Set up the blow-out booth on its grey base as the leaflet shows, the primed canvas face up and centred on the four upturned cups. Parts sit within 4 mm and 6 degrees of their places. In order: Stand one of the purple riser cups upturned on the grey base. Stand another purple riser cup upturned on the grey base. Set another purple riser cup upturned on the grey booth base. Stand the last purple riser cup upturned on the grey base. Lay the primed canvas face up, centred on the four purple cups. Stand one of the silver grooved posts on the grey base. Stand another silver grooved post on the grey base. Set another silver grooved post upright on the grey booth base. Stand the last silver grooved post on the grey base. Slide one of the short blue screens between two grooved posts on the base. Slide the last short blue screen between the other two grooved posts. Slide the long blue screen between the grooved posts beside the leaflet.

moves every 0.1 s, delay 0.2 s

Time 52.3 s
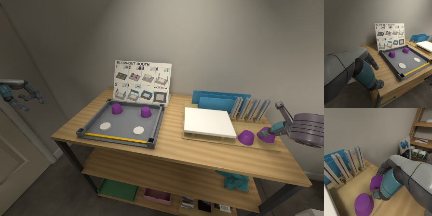C536 R624608353485586549596501528051t522521653i530591655m506593654e675533232 L347586377553582480465499406025t521474654i522410655m509446593e359575272 E491536

R448486502500492501500
R446493507500491501500
R445497509500491500500
R445500510500491500500e487530545
R445500510500491500500e484528546
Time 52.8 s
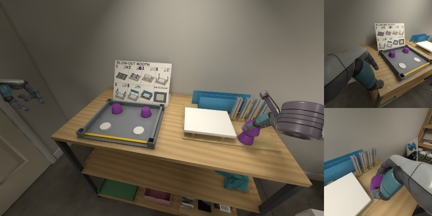C536 R597599353478586547591501541050t522521653i530590655m506593654e673544248 L347586377553582480465499406025t521474654i522410655m509446593e359575272 E491536

R445500510500491500500e481526547
R445501509500492500500
R445500510500492501500
R445500510500491501500
R445500510500491500500
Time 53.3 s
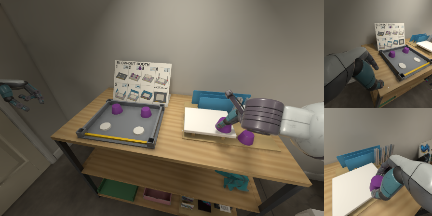C536 R568599358472586543584500555050t522521653i530590655m506593654e662559273 L347586377553582480465499406025t521474654i522410655m509446593e359575272 E491536

R445499510500491500500e467521543
R445499510501492501500e466517541
R446499510501492501500e465515538
R445501509500491500500e462515537
R445500509500491500500e461513535
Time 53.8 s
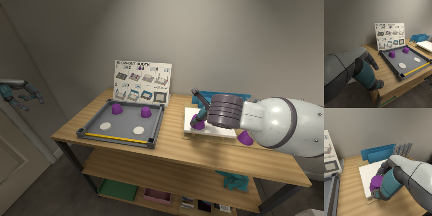C536 R539598363465586538574501567050t522521653i530590655m506593654e645570295 L347586377553582480465499406025t521474654i522410655m509446593e359575272 E491536

R445500509500492500500e460512533
R446499510501492501500e460510530
R446499510501491501500e461508527
R445500509500491500500e459507526
R445499509500491500500e458505525
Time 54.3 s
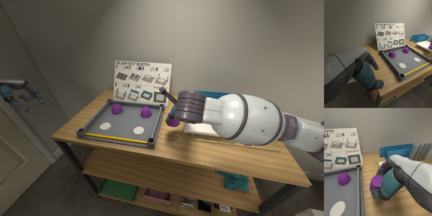C536 R507598369459586531561501579050t522521653i530590655m506593654e623576313 L347586377553582480465499406025t521474654i522410655m509446593e359575272 E491536

R445500509500492501500e458504523
R446500509500492501500e459503520
R445498510501491501500e459501518
R446499510501491501500e459501516
R446500510501492501500e458500515
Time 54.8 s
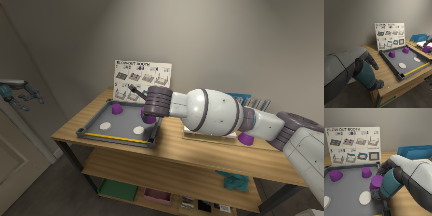C536 R477598373455586524548501588050t522521653i530590655m506593654e600577325 L347586377553582480465499406025t521474654i522410655m509446593e359575272 E491536

R446500510501492500500e458499513
R446502510500491500500e459500511
R448506509500492501500e461502508
R450511509501492501500e463503506
R453515508501493501500e465505503
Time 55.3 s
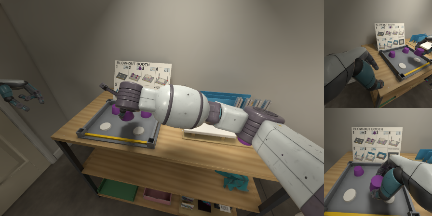C536 R451599378452586517536501593050t522521653i530590655m506593654e578577332 L347586377553582480465499406025t521474654i522410655m509446593e359575272 E491536

R456520508500493501500e467508501
R460524507501494501500t499509499i500495499e470510499
R465527506501495501500e474511498
R473524505501496501500e480510497
R482518504500497501500e487508497
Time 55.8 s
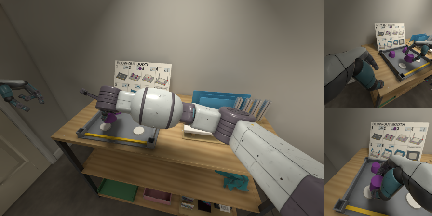C536 R427609381450586511523501597050t521521653i530590655m506593654e560580333 L347586377553582480465499406025t521474654i522410655m509446593e359575272 E491536

R492510502
hold
hold
hold
Rt501509499
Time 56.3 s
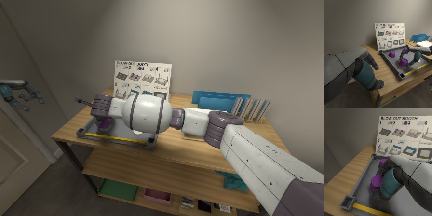C536 R420615383449586510520501598050t521521653i530590654m506593654e556583332 L347586377553582480465499406025t521474654i522410655m509446593e359575272 E491536

hold
R501503500
R501508500501500500500
R500512499501499501500
R500513499
R500511500
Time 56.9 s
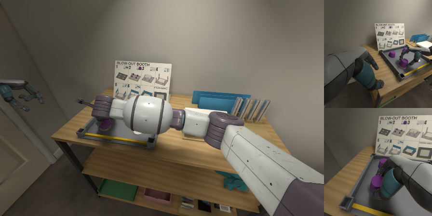C536 R420618383449585510519500598050t521521653i530590654m506593654e557585331 L347586377553582480465499406025t521474654i522410655m509446593e359575272 E491536

R500509500
R500506500
hold
hold
hold
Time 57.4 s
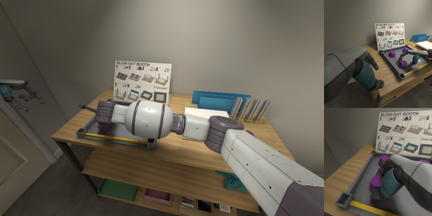C536 R420621383448585510519500598051t521521653i530590654m506593654e557587330 L347586377553582480465499406025t521474654i522410655m509446593e359575272 E491536

Rt500505500i500498500m500498500
Rt500501500i500499500m500499500
R500501500t500499500i500501500m500501500
Re500497502
Ri500501500m500501500
Rt500499500i500501500m500501500
Rt500496500i500505500m500505500
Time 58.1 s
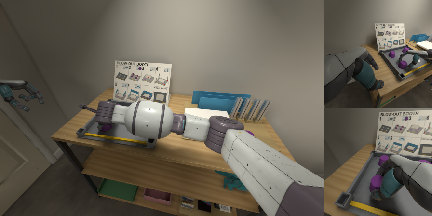C536 R421622382448585510519500598055t522519653i530592655m506595655e557586330 L347586377553582480465499406025t521474654i522410655m509446593e359575272 E491536

Rt499492500i500513500m500510500
Rt499492500i500511500m500508500
Rt500497500i500506500
hold
hold
